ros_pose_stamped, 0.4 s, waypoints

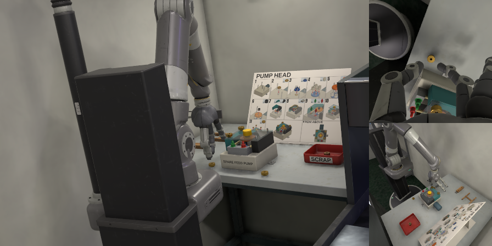R 512 112 63, -1 0 -100, 97 23 -1, 33, tips 0 -29 176, 30 125 156, 0 27 178, -30 125 157. Camera -987 -661 597, 84 48 -24, 46 -87 -16
pose: {position: {x: 0.5120, y: 0.1121, z: 0.0629}, orientation: {x: -0.621, y: -0.784, z: 0.002, w: 0.003}}
gripper: {position: 0.0326}
thumb: {thumb_x: 0.0000, thumb_y: -0.0291, thumb_z: 0.1760}
index: {index_x: 0.0303, index_y: 0.1251, index_z: 0.1564}
middle: {middle_x: 0.0000, middle_y: 0.0269, middle_z: 0.1781}
ring: {ring_x: -0.0303, ring_y: 0.1250, ring_z: 0.1566}

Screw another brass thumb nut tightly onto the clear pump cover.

pose: {position: {x: 0.5132, y: 0.1143, z: 0.0225}, orientation: {x: -0.598, y: -0.801, z: 0.001, w: 0.002}}
gripper: {position: 0.0330}
thumb: {thumb_x: 0.0000, thumb_y: -0.0295, thumb_z: 0.1752}
index: {index_x: 0.0303, index_y: 0.1259, index_z: 0.1557}
middle: {middle_x: 0.0000, middle_y: 0.0269, middle_z: 0.1773}
ring: {ring_x: -0.0303, ring_y: 0.1252, ring_z: 0.1564}
